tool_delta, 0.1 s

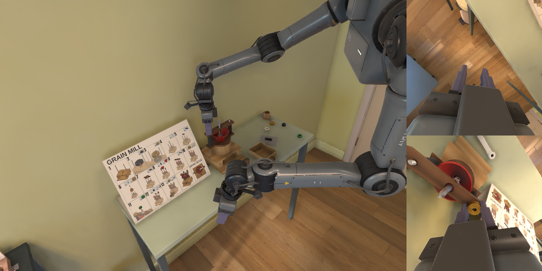R -36 695 983, 0 100 0, 1 0 -100, 30. L -1 741 538, -25 97 5, 19 0 98, 34. Base. Camera 908, -5 59 80, 100 9 0

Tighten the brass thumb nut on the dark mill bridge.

R500500500500500552487 L500500500 B500500500
